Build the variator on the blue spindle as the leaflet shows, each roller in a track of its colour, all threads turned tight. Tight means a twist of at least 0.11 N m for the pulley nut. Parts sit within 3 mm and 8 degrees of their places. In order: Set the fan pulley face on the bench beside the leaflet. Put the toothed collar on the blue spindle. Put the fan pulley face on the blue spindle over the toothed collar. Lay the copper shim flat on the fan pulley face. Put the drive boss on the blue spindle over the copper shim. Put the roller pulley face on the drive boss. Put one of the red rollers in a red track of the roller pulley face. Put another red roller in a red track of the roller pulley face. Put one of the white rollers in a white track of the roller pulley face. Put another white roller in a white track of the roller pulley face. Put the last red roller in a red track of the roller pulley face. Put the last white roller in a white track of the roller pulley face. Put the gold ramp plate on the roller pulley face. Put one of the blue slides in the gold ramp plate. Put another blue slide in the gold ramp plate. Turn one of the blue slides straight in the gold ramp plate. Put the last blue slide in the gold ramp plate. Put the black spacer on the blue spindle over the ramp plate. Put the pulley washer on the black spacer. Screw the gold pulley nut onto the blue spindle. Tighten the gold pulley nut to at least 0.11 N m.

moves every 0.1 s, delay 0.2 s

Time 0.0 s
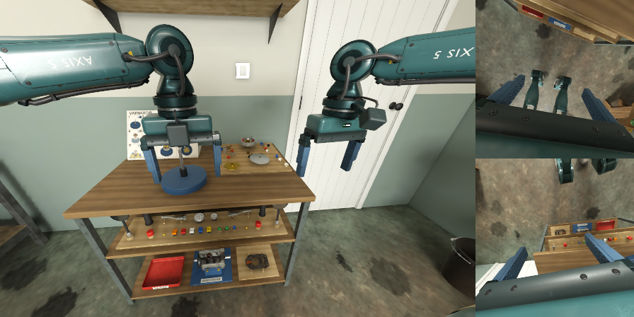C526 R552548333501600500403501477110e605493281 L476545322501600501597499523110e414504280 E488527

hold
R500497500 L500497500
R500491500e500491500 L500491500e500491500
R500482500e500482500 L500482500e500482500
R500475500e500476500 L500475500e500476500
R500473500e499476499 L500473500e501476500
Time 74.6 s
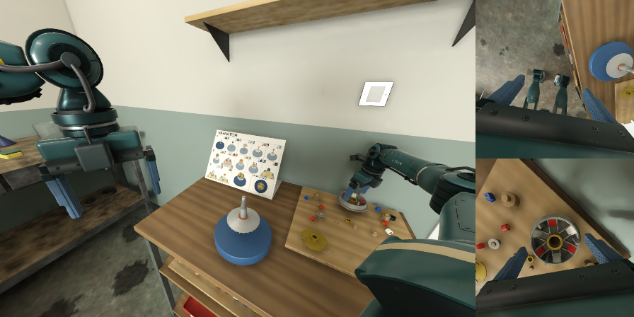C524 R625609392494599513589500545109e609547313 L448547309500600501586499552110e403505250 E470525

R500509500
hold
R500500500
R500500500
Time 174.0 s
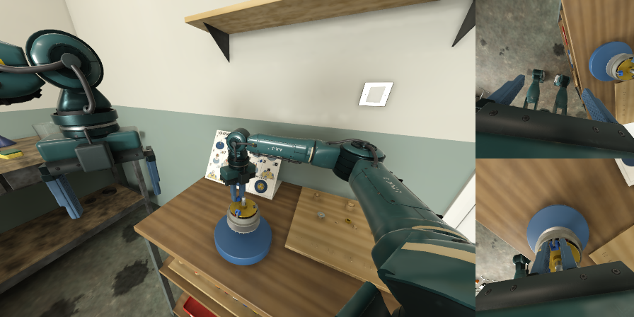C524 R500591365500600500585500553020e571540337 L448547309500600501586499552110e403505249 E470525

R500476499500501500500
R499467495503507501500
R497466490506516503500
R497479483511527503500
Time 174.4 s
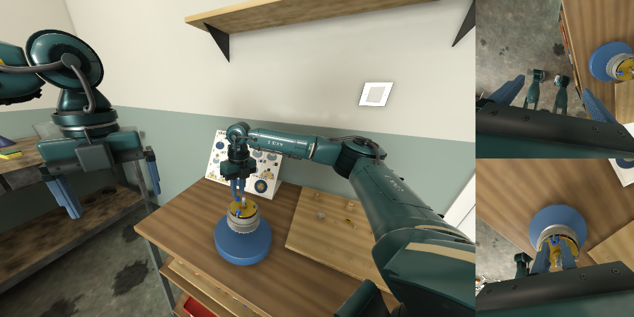C524 R500584365500600501586500552020e571538337 L448547309500600501586499552110e403505249 E470525

R498496478514536502500
R498506475516541500500
R499507475516542498500
R499509475516541495500e475489506
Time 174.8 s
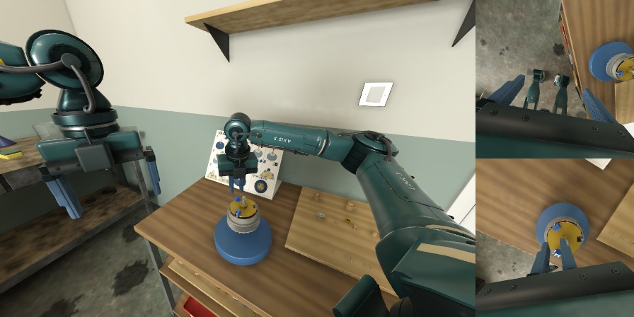C524 R499578356501598522600497506020e573534336 L448547309500600501586499552110e403505249 E470525

R501511477514538494500e468482505
R501514483510527495500e474482503
R501516491505515497500e483488501
R501512496502506499500e491494500
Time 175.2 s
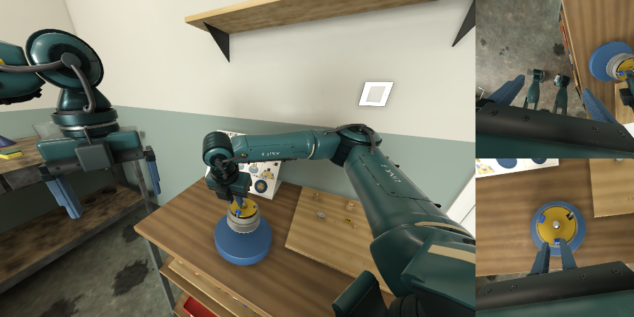C524 R499581348520591536591496459020e565530338 L448547309500600501586499552110e403505249 E470525

hold
R500500500
hold
hold
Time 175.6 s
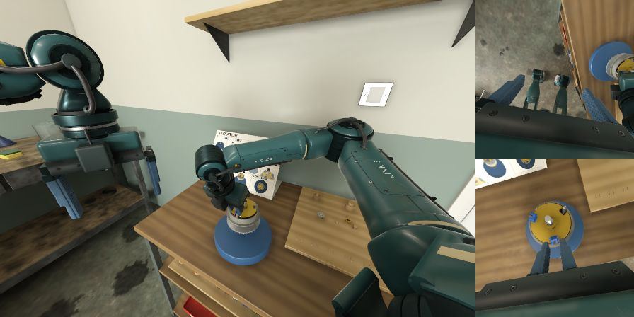C524 R499585346524590537587497451020e560527338 L448547309500600501586499552110e403505249 E470525

hold
R501503501500499501500
R501506503500497503500
R502508504
R502508503
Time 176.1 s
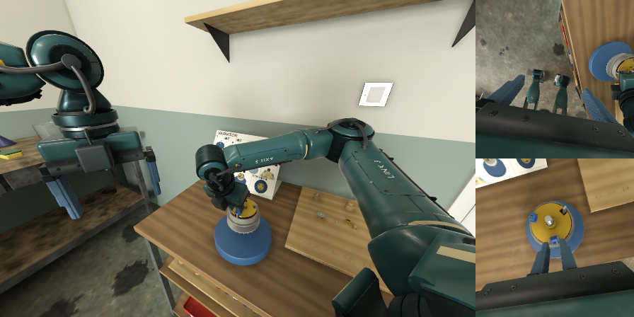C524 R499585346523590537588497452020e561527338 L448547309500600501586499552110e403505249 E470525

R502508503
R502507503
R501504502
hold
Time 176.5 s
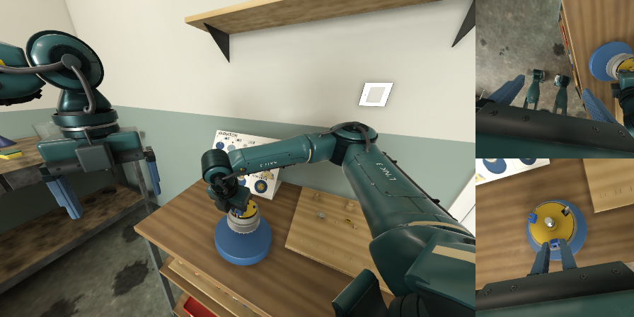C524 R500589348521590538589499454020e563529338 L448547309500600501586499552110e403505249 E470525

hold
R500500500500500500488
hold
hold
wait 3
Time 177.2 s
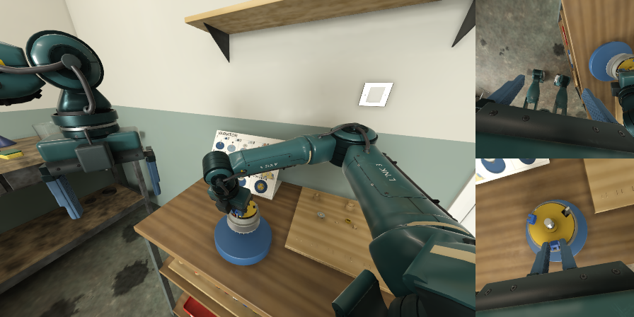C524 R500590348521590538589499454020e563530338 L448547309500600501586499552110e403505249 E470525

hold
hold
R499499500
R499495498
R498491497499500501500
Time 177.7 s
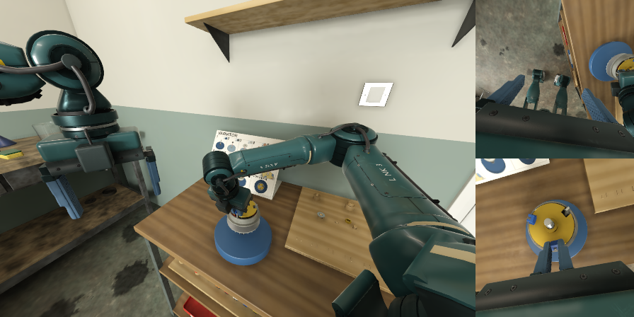C524 R500590348521590538589499454013e563530338 L448547309500600501586499552110e403505249 E470525

R498490497493500504500
R498490498487500508500
R498491499482500511500
R499492499481501512500
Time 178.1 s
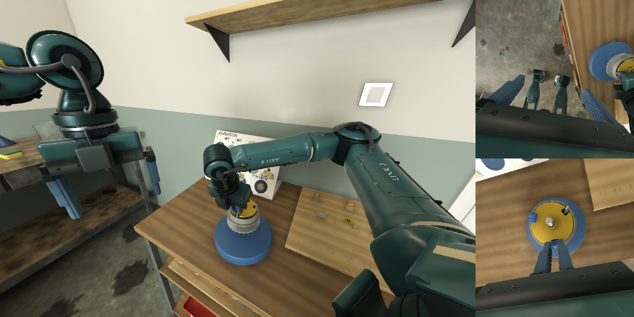C524 R500586347518593532589499454013e564529338 L448547309500600501586499552110e403505249 E470525

R499493500481501512500
R499494500484500510500
R499496500491500506500
hold
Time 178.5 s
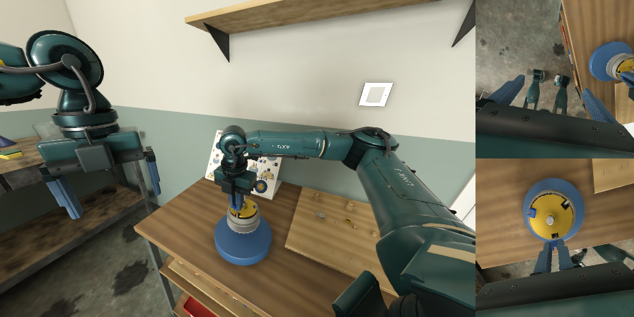C524 R499583347501600503589500453013e574532336 L448547309500600501586499552110e403505249 E470525

hold
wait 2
R503504502
R505508503
R505509504499499499500
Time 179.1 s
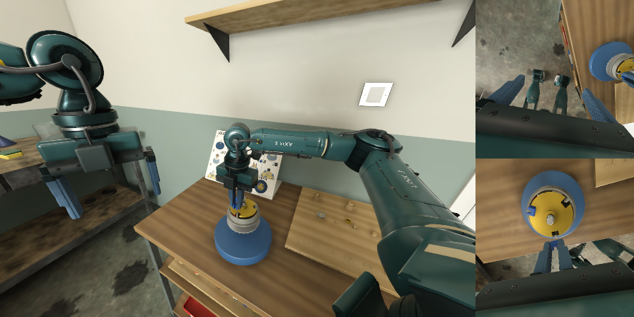C524 R499583347499600500588501453013e574533335 L448547309500600501586499552110e403505249 E470525

R504507504
R502507503
R501508501
R500507499
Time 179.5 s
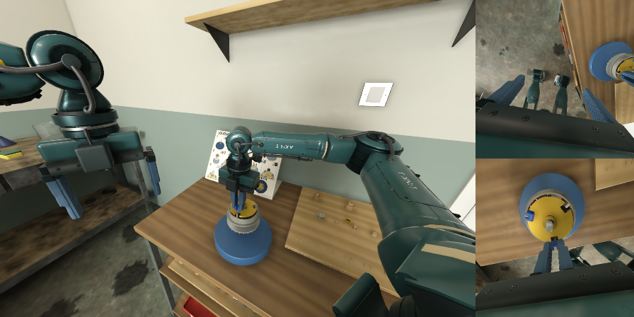C524 R501586348500600499589499454013e575534335 L448547309500600501586499552110e403505249 E470525

R499506499
R499504499501501500500
R499504499
R499503499
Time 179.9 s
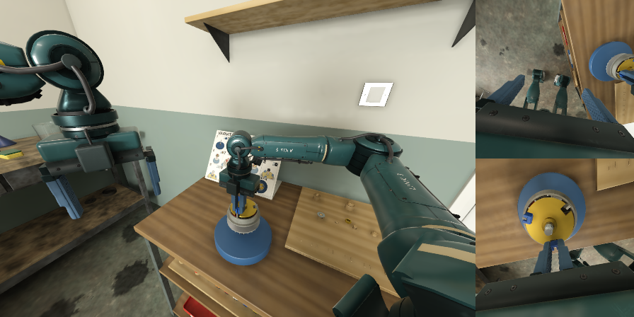C524 R501589348500600499589499454013e576535335 L448547309500600501586499552110e403505249 E470525

R500503499
R500502500499502500500
hold
R500502500500499500500
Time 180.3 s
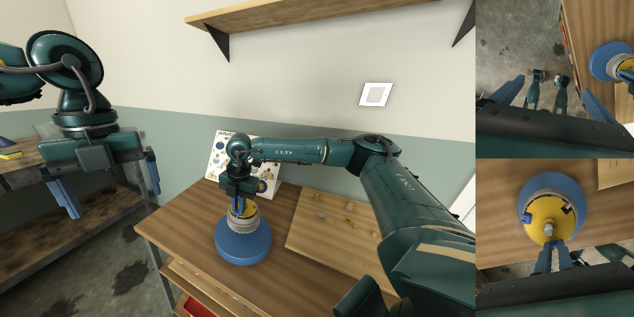C524 R501590348500600500588500453013e575536335 L448547309500600501586499552110e403505249 E470525

R501502499500496500500
R501503499
R500503499499501500500
R500504500
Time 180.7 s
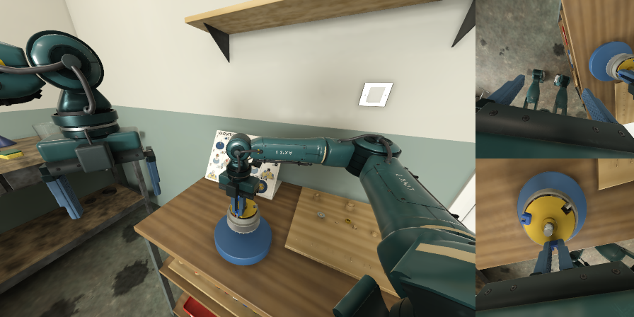C524 R501590348500600500589500454013e576536336 L448547309500600501586499552110e403505249 E470525

hold
hold
R500503500
R500502500500500501500
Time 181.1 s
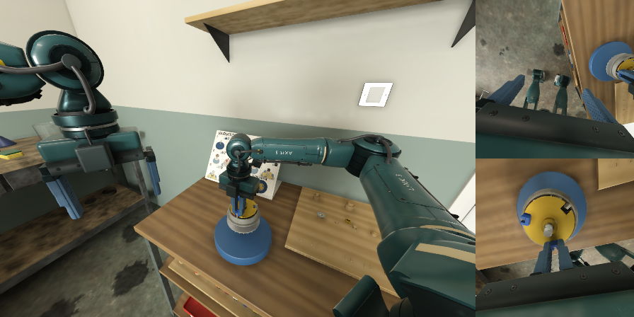C524 R501590348500600500588500453013e575536336 L448547309500600501586499552110e403505250 E470525

hold
R499502499
R499502499500501500500
hold
R499502499499501500500
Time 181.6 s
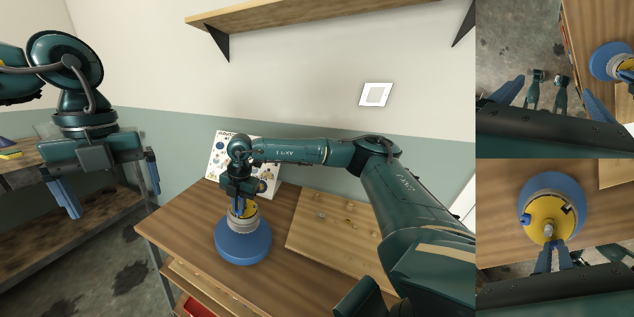C524 R501590348500600500588500453013e576536335 L448547309500600501586499552110e403505249 E470525

hold
hold
R499500499
R499499499
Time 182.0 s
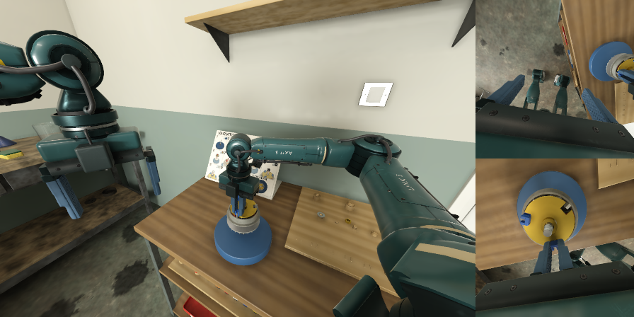C524 R501590348500600500588500452013e575536336 L448547309500600501586499552110e403505249 E470525

R499498499
R500497500
hold
R500499500
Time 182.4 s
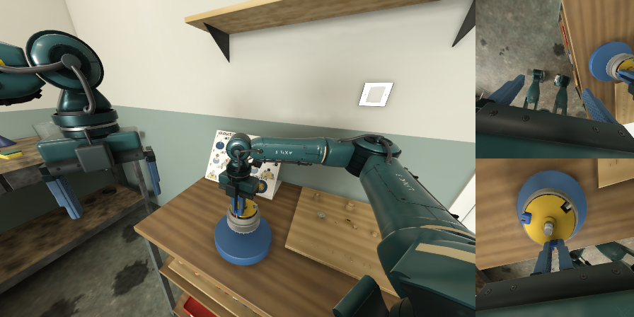C524 R500590348500600500588500452013e575536335 L448547309500600501586499552110e403505249 E470525

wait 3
R499501500
hold
hold
R500502500
hold
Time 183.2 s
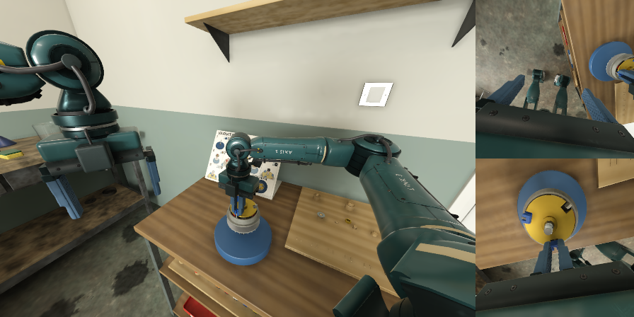C524 R500590348500600500588500452013e575536336 L448547309500600501586499552110e403505249 E470525

R500502500
R500502500
R500502500
R500502500
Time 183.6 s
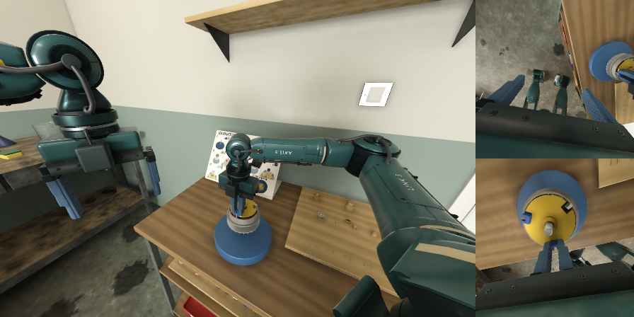C524 R500590348500600500588500452013e575536336 L448547309500600501586499552110e403505249 E470525

hold
hold
hold
R500500500500500500510
